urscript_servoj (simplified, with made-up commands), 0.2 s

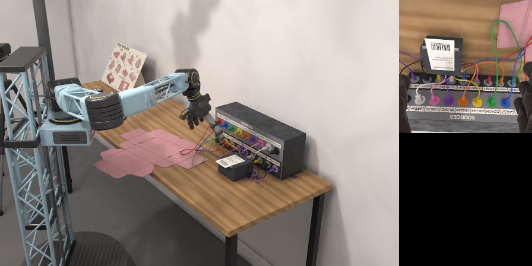R joints 65 79 94 124 -89 66 -63, 669 16 232, 33 23 -92, -58 82 0, 152, tips 0 -93 175, 30 90 178, 0 91 178, -30 90 178. Torso joints 559. Base. Camera 612 -1929 1112, 1 91 -42, 100 -1 0
servoj([1.1292, 1.3775, 1.6465, 2.1661, -1.5520, 1.1494, -1.1012])
rq_move(0)
set_thumb([0.000, -0.093, 0.175])
set_index([0.030, 0.090, 0.178])
set_middle([0.000, 0.091, 0.178])
set_ring([-0.030, 0.090, 0.178])
set_torso([0.559])
set_base([0.000, 0.000, 0.0000])

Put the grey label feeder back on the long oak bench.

servoj([1.1492, 1.3425, 1.7045, 2.1816, -1.4895, 1.1743, -1.1016])
set_ring([-0.030, 0.091, 0.178])
set_base([0.000, 0.000, -0.0001])
